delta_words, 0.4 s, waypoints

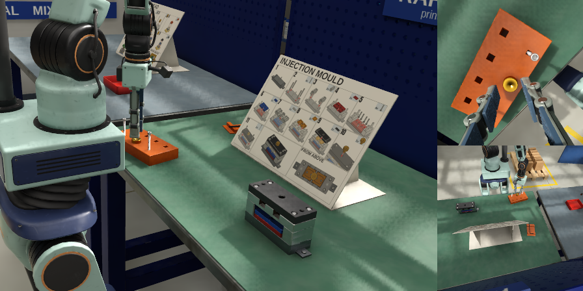R -187 474 1220, 0 100 0, -4 0 -100, 38. Base. Camera 548, 3 39 92, 100 -8 0

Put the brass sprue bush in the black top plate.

R right 1 down 22 tipaway 1 B500500500
